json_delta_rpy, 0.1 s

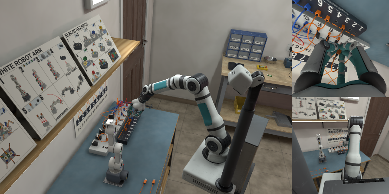R 711 -55 199, 43 19 -88, 6 97 24, 12, tips 0 -14 144, 10 -4 144, 7 9 144, -5 16 146, -13 -9 146. Base. Camera -153 1164 1289, 44 -72 -53, -84 -55 5

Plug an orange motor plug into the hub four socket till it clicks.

{"arm": {"position": {"x": 8.4, "y": -6.8, "z": -18.4}, "rotation": {"roll": -1.0, "pitch": -1.9, "yaw": 1.1}, "grip": 0.00, "thumb": {"thumb_x": 0.0, "thumb_y": -1.7, "thumb_z": 1.5}, "index": {"index_x": 1.4, "index_y": -0.5, "index_z": 1.0}, "middle": {"middle_x": 1.1, "middle_y": 1.5, "middle_z": 1.0}, "ring": {"ring_x": -1.3, "ring_y": 1.3, "ring_z": 1.3}, "little": {"little_x": -1.6, "little_y": -0.5, "little_z": 1.0}}}
